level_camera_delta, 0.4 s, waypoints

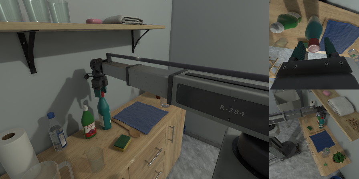R -226 347 779, -3 100 3, 26 -2 96, 59. Base. Camera 608, -1 39 92, 100 4 0

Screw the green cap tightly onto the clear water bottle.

R529485488534487525500
